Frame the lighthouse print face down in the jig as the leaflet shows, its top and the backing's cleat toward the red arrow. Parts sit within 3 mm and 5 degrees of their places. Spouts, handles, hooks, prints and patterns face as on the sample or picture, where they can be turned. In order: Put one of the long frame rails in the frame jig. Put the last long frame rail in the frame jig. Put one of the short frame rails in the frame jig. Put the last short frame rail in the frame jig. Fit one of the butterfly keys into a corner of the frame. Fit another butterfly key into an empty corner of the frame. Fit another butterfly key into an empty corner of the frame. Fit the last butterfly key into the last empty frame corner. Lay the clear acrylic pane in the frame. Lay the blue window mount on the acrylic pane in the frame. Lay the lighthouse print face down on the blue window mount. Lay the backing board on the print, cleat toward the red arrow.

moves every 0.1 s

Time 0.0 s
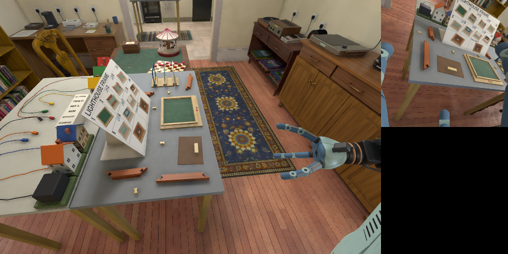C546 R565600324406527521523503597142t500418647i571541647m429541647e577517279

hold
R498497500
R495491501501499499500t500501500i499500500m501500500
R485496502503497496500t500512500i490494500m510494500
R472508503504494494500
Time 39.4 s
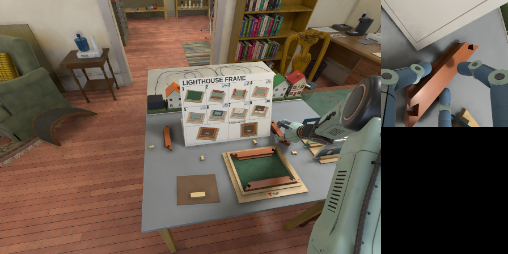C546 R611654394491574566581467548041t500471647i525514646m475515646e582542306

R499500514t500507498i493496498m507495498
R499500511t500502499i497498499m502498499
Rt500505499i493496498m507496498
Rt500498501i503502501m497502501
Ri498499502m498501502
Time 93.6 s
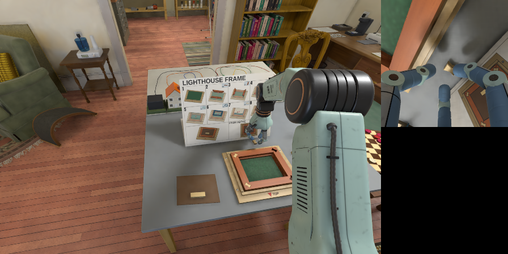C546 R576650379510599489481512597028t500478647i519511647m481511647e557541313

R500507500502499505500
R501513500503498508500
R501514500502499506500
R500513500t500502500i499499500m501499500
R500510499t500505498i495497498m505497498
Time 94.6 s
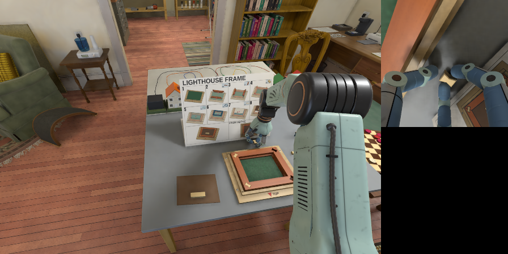C546 R576657379502600493479508597020t500482647i516509647m484509647e560544315

Rt500505500i496498500m504498500
Rt500506500i495497500m505497500
Rt500505500i495497500m505497500
Rt500504500m505497500
Rt500502499i497499498m503499498
Rt500504497i493497495m507497495
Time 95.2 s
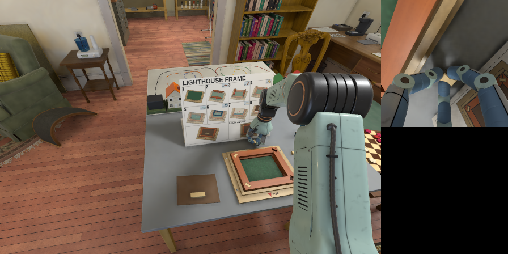C546 R576657379502600493479508597008t500489647i512506647m489506648e560543315

Rt500507495i490495493m510495493
hold
Rt500506497
Rm510495495
hold
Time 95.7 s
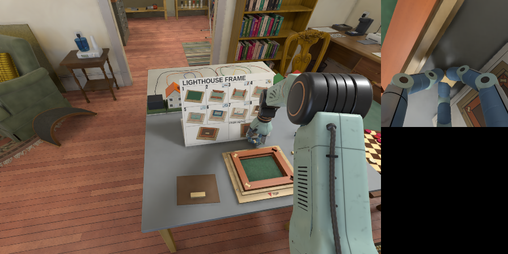C546 R576657379502600493479508597006t500490645i511506645m490505646e560543315

R500499500500499500500
R500493500500498500500
R500485500500496500500
R500478499500492500500
R501475498500487500500
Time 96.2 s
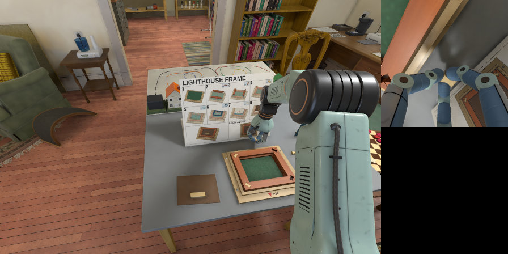C546 R576651379502600493472508596006t500490645i511506645m490505646e559540312

R506475494500483499500
R512479488500482499500
R518487483500482499500
R522495480500482499500
R523499478500482500500
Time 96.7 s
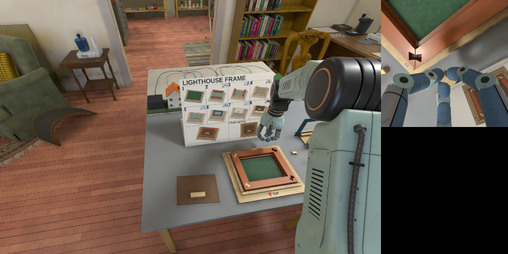C546 R583642372506600495443507582006t500490645i511506645m490505646e560532305

R523501478500481500500
R521502480500483499500
R518504482500485499500
R512508488500487499500
R506511495500491499500
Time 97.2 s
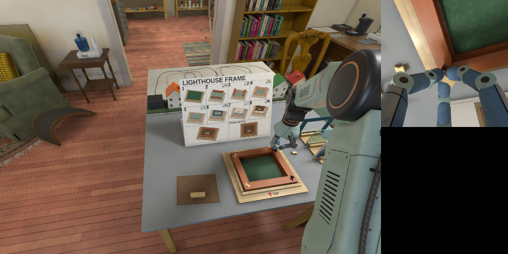C546 R594644363507600498421507561006t500490645i511506645m490505646e564528300

hold
R500503500500499500500
hold
hold
R500501501
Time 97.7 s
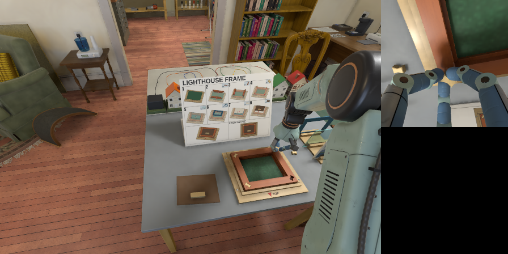C546 R594646362508600498419507558006t500490645i511506645m490505646e564529301

R500503501499501501500
R499505501499502502500
R499505501
R500504501
R500503500500501500500
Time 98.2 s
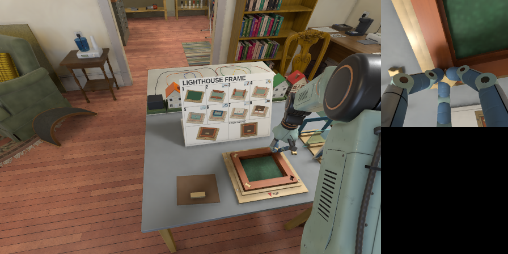C546 R594648363506600497420506559006t500490645i511506645m490505646e565530302

R500503500
R500503500
R500502500
R500501500
hold
hold
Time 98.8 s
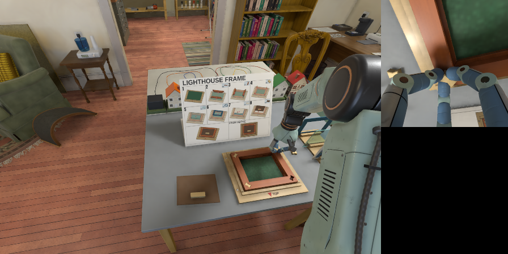C546 R594649363506600497420506560006t500490645i511505645m490505646e565531303

R500503500t500510495i486493492m515493491
R500504500t500511494i484493491m516493490
R500505500i484493491
R500505500t500509496i488495494m513494493
R500504500t500503498i496498498m504498498
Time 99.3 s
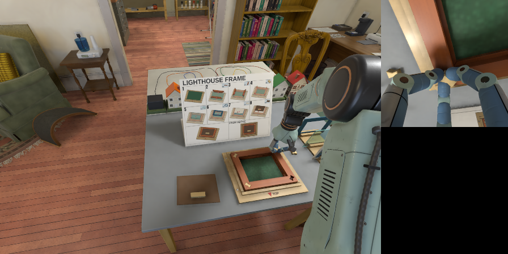C546 R594649363506600497420506560005t500490645i510505645m490505645e565531303

R500502500t500499500i501501500m499501500
R500501500t500497500i503502500m497502500
R500500500
R500493500
R500487500500501500500t500503501i503503502m498502502
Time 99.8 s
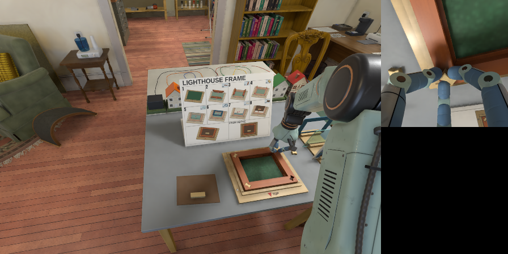C546 R594647363506600497420506560012t500487646i513507645m487506645e565530302

R500489500503507500500t500507497i492496496m509496496
R499496501506513500500t500502501i498500501m502500501
R499499502508516499500t500500501i498499501m503499501
R499500502508516499500i501501503m500500503
R499499502507516499500i498499501
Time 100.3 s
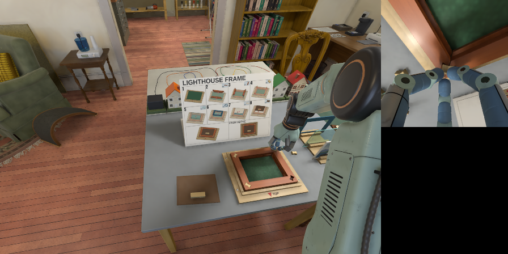C546 R593645364507600506435500576006t500490646i511506646m490506647e564527299

R499499502507517500500t500504498i495497498m505497497
R498500501508517500500t500512494i486492491m515491490
R498500501507515499500t500499500i499499500m500499500
R499500501504509499500m498501502
Rt500497501i501501502
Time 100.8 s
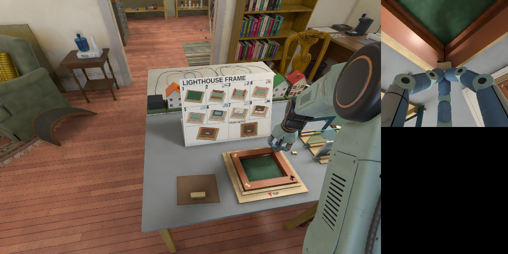C546 R593645365511598515458491590002t500491646i508504646m492504646e562524296

hold
hold
R500502500501500500500
R500505500
R500506500
R500507500t500500501
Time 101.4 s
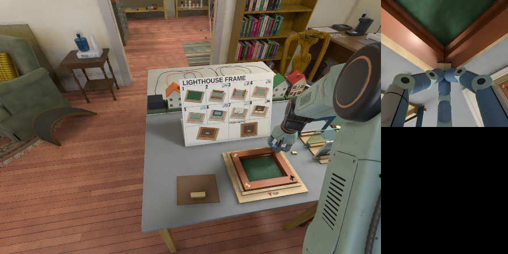C546 R593646365511598516458490590002t500491646i507504646m492505647e562524297

R500510500
R500512500t500498502i503501502
R500515500t500496503
R500517500t500495503i505500503
R500520500t500493504i506500504
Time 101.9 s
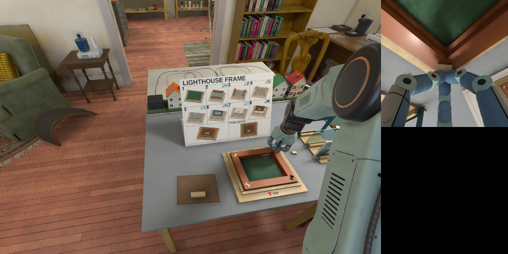C546 R593647365512598517458489590000t500495644i505505644m491506647e563525298

R499521500t500492504i507500504
R499523501t500490505i508500504
R499524501t500488506i510500505
R499524501i511500506
R499523501t500478508i519504507m495503499
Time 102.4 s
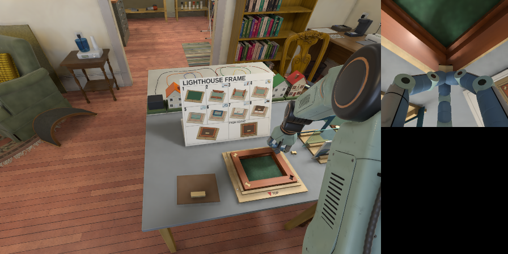C546 R594647366512598517458489590000t500495642i504506643m490506648e563525298

R499516501t500475508i522505507m494503499
R499507501t500473508i525505507
R500500500t500472509i526507508
R500494499t500473508i526509507
R501491500t500489503i515507504
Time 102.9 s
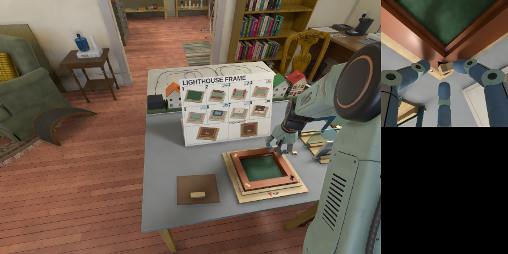C546 R593645365511598516458490590038t500466651i528510650m485509647e562524296

R500489501t500510498i497501499
R500493500t500515496i488498497
Rt500513497i488498497
Rt500506498i492498498
hold
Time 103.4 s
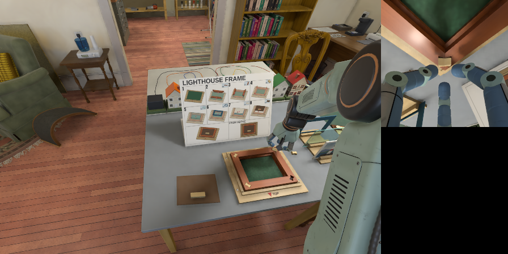C546 R593643365511598516458490590021t500481647i517509647m485509647e562523295

R500501501499501500500t500495500i503502500m495503500
R501502502497501502500t500493500i505504500m493504500
R501504502494500504500
R502506502493500505500i503502500
R502506503493500505500
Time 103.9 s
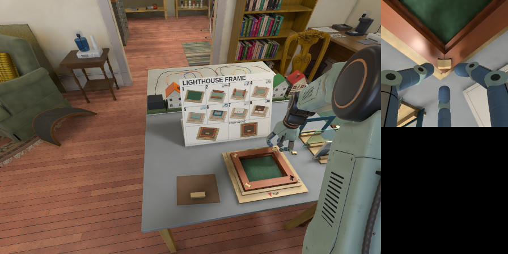C546 R594644365506600507459495591034t500475647i521513647m478512647e564526298

R502506503493500505500
R502506503493499505500
hold
hold
hold
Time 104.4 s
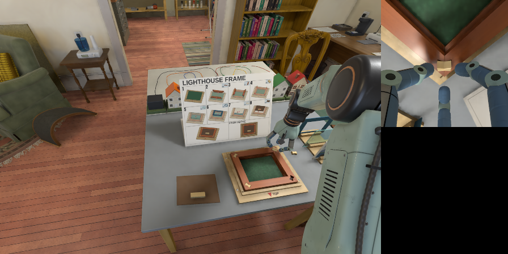C546 R594646366500600500459500591035t500475647i522513647m478513647e566531303

R500502499
R500505499
R500507499500499500500
R500507500t500501500i499499500m501500500
R500505500t500505498i494497498m505497498
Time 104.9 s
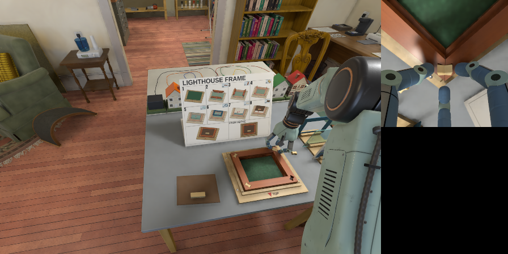C546 R594649366500600500458500591034t500475647i521512647m478513647e567532303

Rt500501500i499499500m501500500
Rt500504499i495497498m504498498
R500501500t500504501i497498501m503498501
Rm508495501
Rt500504501i502501501
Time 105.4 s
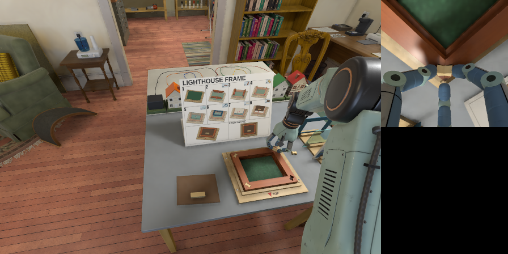C546 R594649366500600500458500591024t500480647i517510647m483510647e567532304

Rt500499500i502501500m504498500
Rt500503498i496498498m502499498
Rt500506497i491494496m504498496
Rt500510496i487492495m508495495
hold
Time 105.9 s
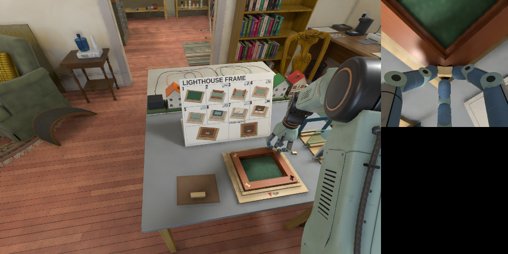C546 R594649366500600500458500591015t500482646i515510646m490505644e567532304

Ri491492496
Ri492491495m502499499
hold
hold
R500499500
R500498500
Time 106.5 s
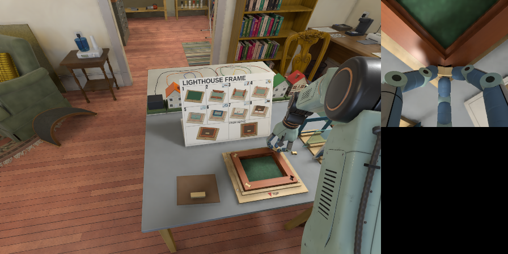C546 R594649366500600500458500591011t500482646i514511646m495503641e567532303

R500496500
R499494500500501499500
R494495499505502495500i493489495
R488498497509503491500
R485499496511504489500
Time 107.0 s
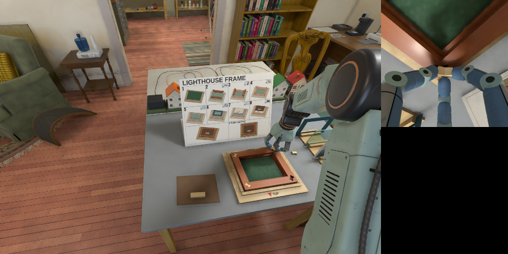C546 R591647365509599508461496592011t500482646i514511646m495503641e563528300

R484499496512505489500
R485499496512504489500
R485499497512504489500i494488495
R485499497511504489500
R486499497510504490500
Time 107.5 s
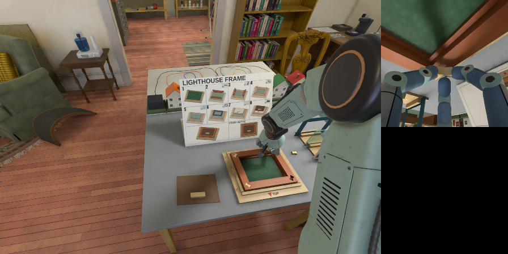C546 R583646364531591528466483593011t500482646i514510646m495503641e554521294

R490499499508503494500
R496499501
R500500500501500499500
hold
hold
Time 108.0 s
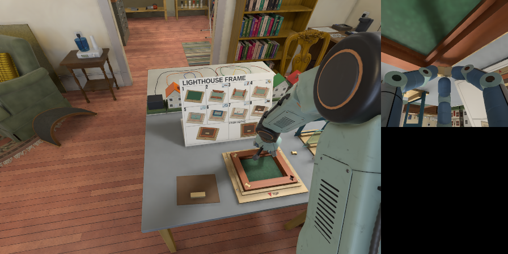C546 R582646364535588532466480592011t500482646i514510646m495503641e551520293

hold
R500502500
R500503500
R500504500
R500503500t500506498i495493497
Rt500502499i499497499
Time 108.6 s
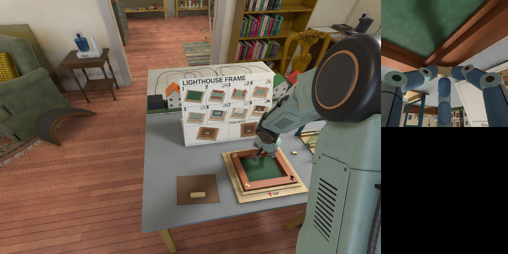C546 R582647364535588532467480592011t500482646i514510646m495503641e551521294

Rt500499500i501500500m499501500
Rt500497500i503501500m497502500
Rt500495500i504502500m495503501
Rt500493500i507503500m488507503
Rt500496500i505502500m488507504
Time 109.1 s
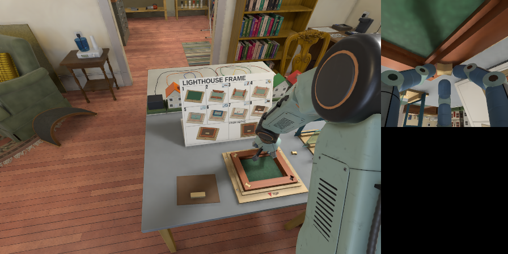C546 R582647364535588532466480592022t500476647i519512646m490506642e551521294

Rm489506504
Ri501500500
Rm496502501
hold
R500499500
R500497500
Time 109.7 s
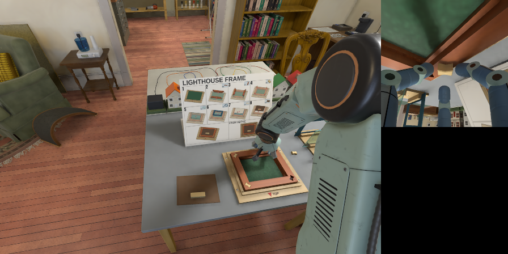C546 R582647364535588532466480592034t500474647i522513646m479512646e551521294

R500495500
R500493500
R500491500
R500490500500501500500
R500494500500503501500
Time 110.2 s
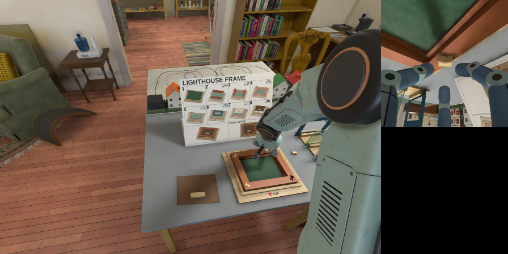C546 R582643364535588532467480592034t500474647i522513646m479512646e551519291

R500498500500506503500t500504500i497498500m502499500
R501500500501510504500t500504499i497498499m503498499
R501500500501513504500t500503500i497498500m502499500
R500500500500515505500t500503499i497498499m503498499
R500500500500516506500t500499501i501500501m499501501
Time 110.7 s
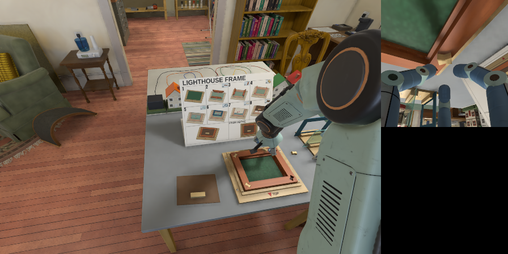C546 R582643363534590526487477597027t500478646i519511646m481511646e551520292

R501499500500517506500t500503499i497498499m503498499
R501499500500517506500t500499501i501500501m500500501
R501499500501517506500
R501500500501517505500m499501501
R501500500500517506500
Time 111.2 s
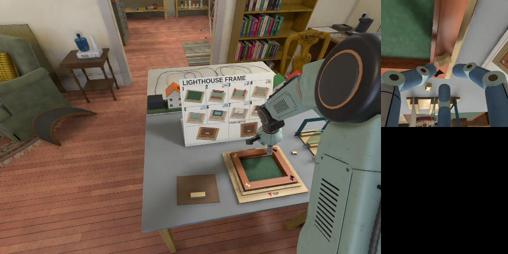C546 R582642363531594516521477595027t500478647i519511647m481511646e552521294

R501500500500517506500
R501499500500516506500
R500499500501516506500
R501500500501517506500
R501500499500517505500
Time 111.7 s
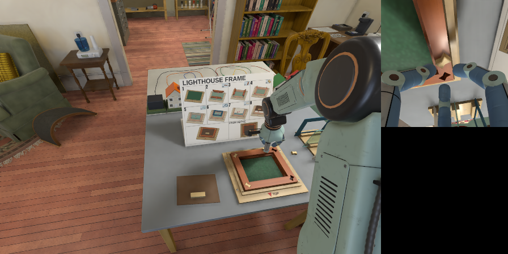C546 R582642363524597508551480584027t500478647i519511647m481511646e554522295

R501500500500517506500
R501500500501516506500
R501499499501517506500
R501499499500517506500
R501500500500516506500
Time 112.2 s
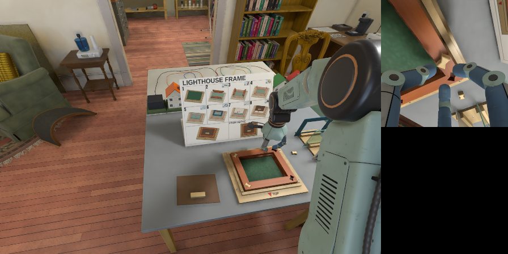C546 R582642362515599502577487563027t500478647i519511647m481511646e556524297

R501500500500516506500
R501499500501517506500
R501499499501517505500
R501500499500515505500
R501500500500514505500
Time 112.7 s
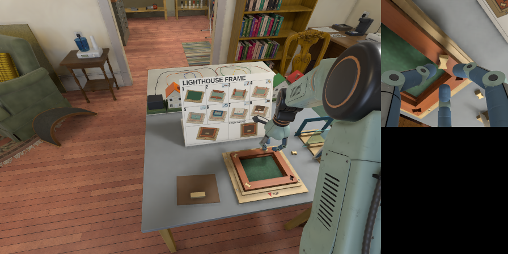C546 R583642362505600500593496536027t500478647i519511647m481511646e559525298

R501500500500511504500
R501500500500508503500
hold
hold
hold
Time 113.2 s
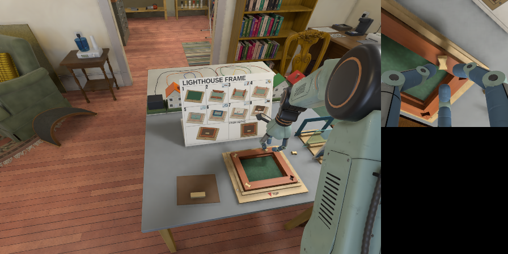C546 R583642362500600499597500524027t500478647i519511647m481511646e561525298

R498505499501498500500
R496511499501497500500
R497513500
R499512501t500502500i499500500m501499500
R500510500t500505498i495497498m505497498
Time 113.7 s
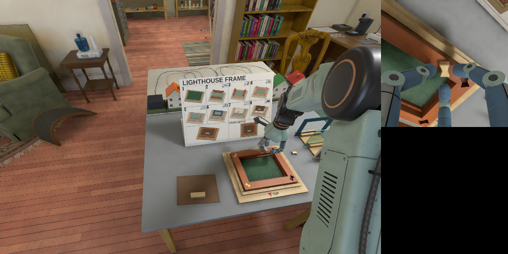C546 R582647362500600500596500527027t500478647i519511647m481511647e561527300

R500506500t500501500i499500500m500499500
Ri499500500m500500501
R499501500t500499501m499501501
Rt500505500i497498500m504498500
R500500500
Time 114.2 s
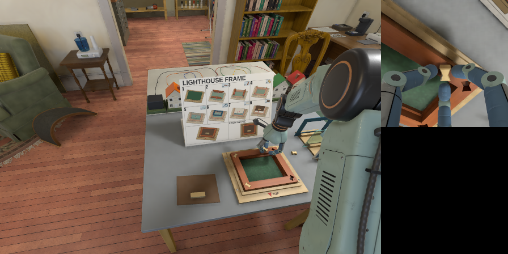C546 R582649362500600500596500527024t500480647i517510646m483510647e561528300

Rt500506500i496498500m505497500
Rt500505500i496498500m504498500
Rt500505500i496498500m504498500
Ri496497500m504497500
Rt500502499i498498499m502499499
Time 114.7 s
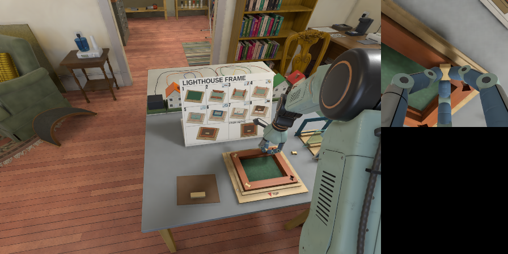C546 R582648362500600500596500527009t500488647i512508647m490506647e561528300

Rt500505497i495496496m505497497
Rt500508495i491494493m508495494
Ri490493494m509495495
Rt500506497i492494496m506497497
Rt500505498i494495497m504498498
